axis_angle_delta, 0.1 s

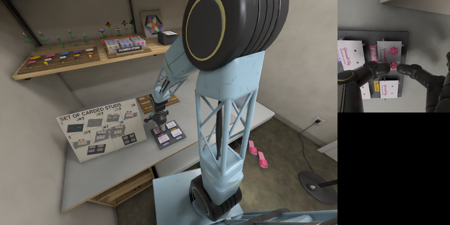R 514 143 824, 6 2 -100, 97 24 6, 12, tips 0 -19 158, 30 113 166, 0 16 160, -30 113 166. Base. Camera 18 186 1496, 67 -15 -72, -22 -98 0

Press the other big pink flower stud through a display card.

position: 0.0 0.0 -0.1; gripper: 0.8; thumb: 0.0 0.1 -0.1; index: 0.0 0.0 0.0; middle: 0.0 -0.2 0.0; ring: 0.0 0.1 0.0
base: 0.0 0.0 0.0
